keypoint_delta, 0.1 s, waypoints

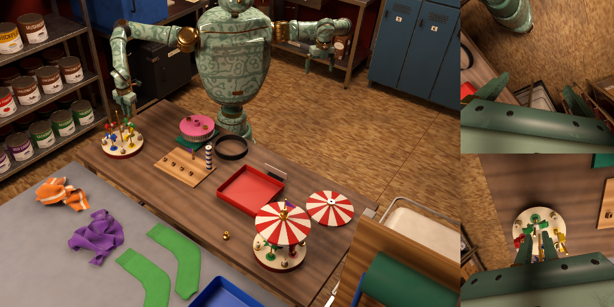R -492 1185 1673, 0 100 0, 85 0 -53, 21. L 433 1010 1794, 0 100 0, 98 0 20, 110. Base. Camera 1352, 0 65 76, 100 -1 0

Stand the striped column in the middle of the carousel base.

R550476471497501504505501498 L500500500501501499501500499
